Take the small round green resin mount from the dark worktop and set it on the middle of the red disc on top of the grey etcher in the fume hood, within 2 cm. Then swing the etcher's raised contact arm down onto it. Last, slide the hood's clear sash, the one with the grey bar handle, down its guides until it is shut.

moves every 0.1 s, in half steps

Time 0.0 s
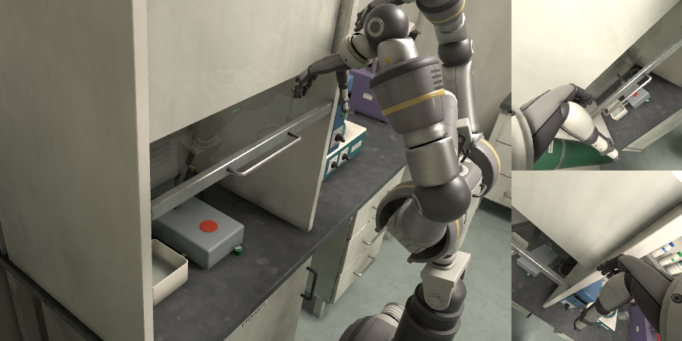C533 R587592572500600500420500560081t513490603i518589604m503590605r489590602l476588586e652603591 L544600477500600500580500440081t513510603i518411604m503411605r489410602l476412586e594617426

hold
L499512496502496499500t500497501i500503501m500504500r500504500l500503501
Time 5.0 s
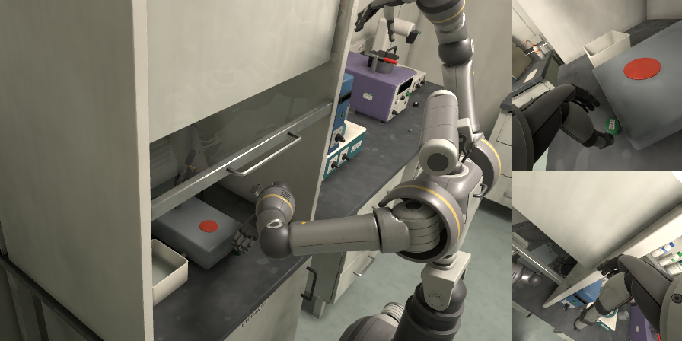C533 R588592572500600500420500560081t513490603i518589604m503590605r489590602l476588586e652603591 L514762551479596516556499583051t513492605i518429606m503429605r490429602l477428592e534703487

L493546509498500501500t500495500i500504500m500505500r500505500l500503500
L494538506t500496500i500505500m500505500r500505500l500503500
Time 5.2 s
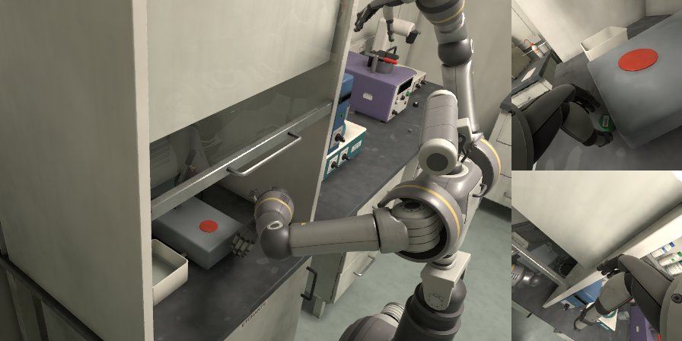C533 R587592572500600500420500560081t513490603i518589604m503590605r489590602l476588586e652603591 L514767552478596515556500583045t513489605i518432606m503432605r490432602l477430592e535705489

L495526504t500496500i500505500m500505500r500505500l500504500
L496514501t500496500i500505500m500505500r500505500
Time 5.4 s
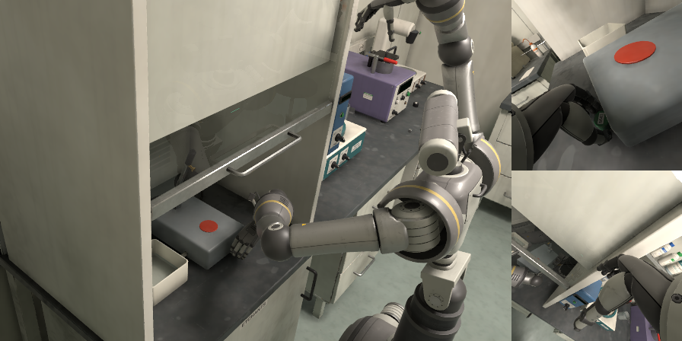C533 R588592572500600500420500560081t513490603i518589604m503590605r489590602l476588586e652603591 L513770552478596515556500583039t513487605i518435606m504436605r490435602l477432592e536707490

Lt500496500i500506500m500505500r500505500l500503500
Lt500496500i500506500m500505500r500505500l500503500
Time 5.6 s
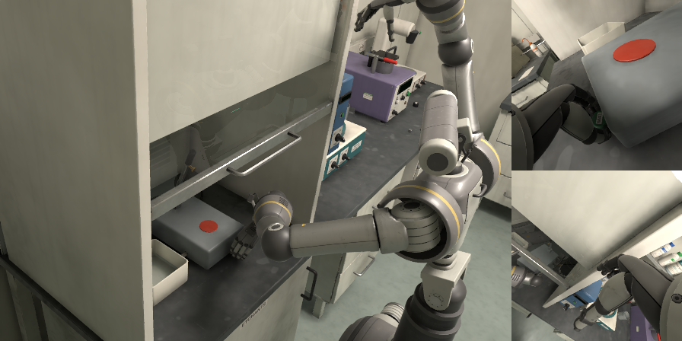C533 R587592572500600500420500560081t513490603i518589604m503590605r489590602l476588586e652603591 L513771552478596515556500583034t513484605i518438606m504439605r490438602l477434592e536707490

Lt500496500i500506500m500505500r500505500l500504500
Lt500496500i500506500m500505500r500505500
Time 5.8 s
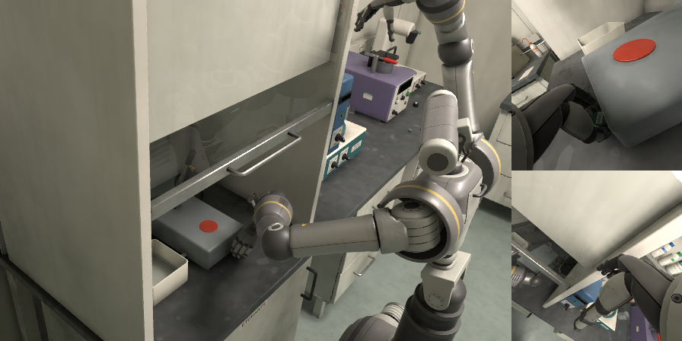C533 R588592572500600500420500560081t513490603i518589604m503590605r489590602l476588586e652603591 L513771552478596515556500583028t513482605i518442606m504442605r490441602l477436592e536707490

Lt500495500i500506500m500505500r500505500l500504500
Lt499500500i500501500m500505500r500505500l500504500
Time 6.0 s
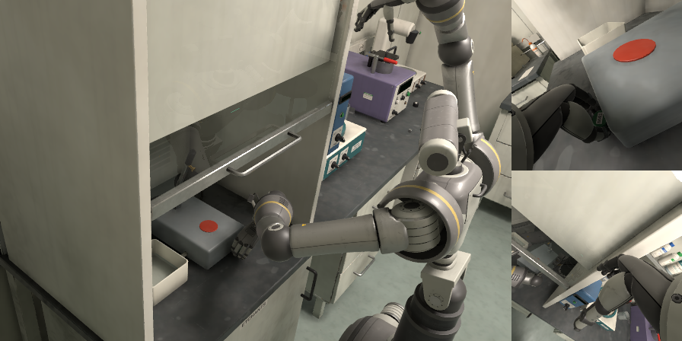C533 R587592572500600500420500560081t513490603i518589604m503590605r489590602l476588586e652603591 L513771552478596515556500583026t513482605i518443606m504444605r490444602l477438592e536707490

Lt500496499i500504499m500501500r500506500l500505500
Lt501489498i500507498m500501499l500507500
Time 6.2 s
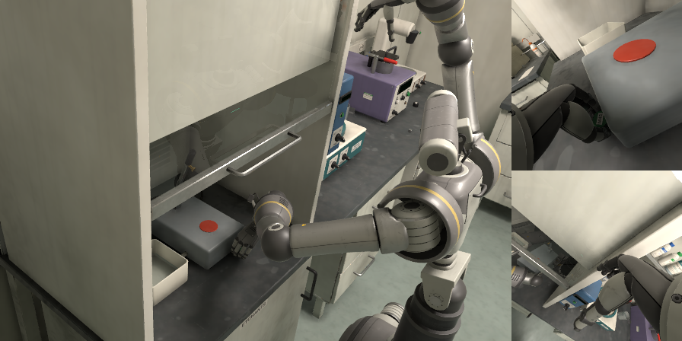C533 R588592572500600500420500560081t513490603i518589604m503590605r489590602l476588586e652603591 L513771552478596515556500583026t513483605i518444606m503445606r490448602l477441592e536707490

Lt501485497i500508498l500507500
Lm500502499
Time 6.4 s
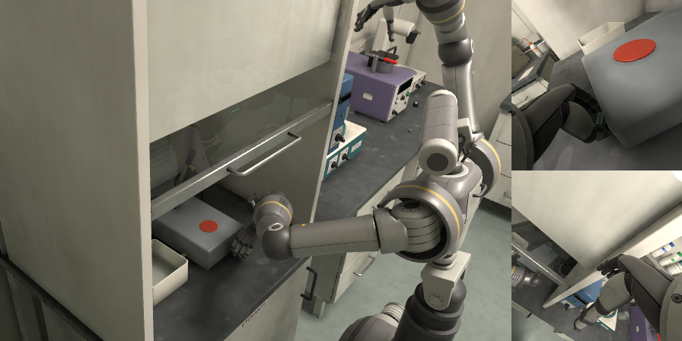C533 R587592572500600500420500560081t513490603i518589604m503590605r489590602l476588586e652603592 L513771552478596515556500583024t513481605i518444606m503444605r490450602l477446592e536707490

Li499509498m500504499r500501500l500504500
L500498500
